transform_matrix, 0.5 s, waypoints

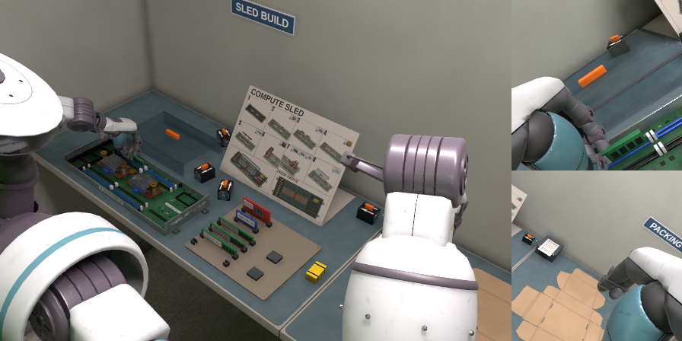R 425 -548 529, 0 0 -100, 100 0 0, 119, tips 21 -14 152, 30 130 154, 6 130 155. L 670 558 37, 13 0 -99, -99 0 -13, 0, tips 21 -49 153, 34 -68 154, 10 -68 154. Base. Camera -206 -756 1133, 60 52 -60, 67 -75 2
right matrix: 0.000 1.000 -0.001 0.425 1.000 0.000 0.000 -0.548 0.000 -0.001 -1.000 0.529; gripper: 0.119; thumb: 0.021 -0.014 0.152; index: 0.030 0.130 0.154; middle: 0.006 0.130 0.155
left matrix: 0.003 -0.991 0.132 0.670 -1.000 -0.002 0.003 0.558 -0.003 -0.132 -0.991 0.037; gripper: 0.000; thumb: 0.021 -0.049 0.153; index: 0.034 -0.068 0.154; middle: 0.010 -0.068 0.154
base: 0.000 0.000 0.000

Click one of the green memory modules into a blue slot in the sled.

right matrix: 0.000 1.000 -0.002 0.429 1.000 0.000 -0.003 -0.545 -0.003 -0.002 -1.000 0.531
left matrix: 0.001 -0.993 0.117 0.669 -1.000 -0.001 0.001 0.558 -0.001 -0.117 -0.993 0.036; gripper: 0.001; thumb: 0.025 -0.078 0.140; index: 0.031 -0.054 0.148; middle: 0.008 -0.054 0.148
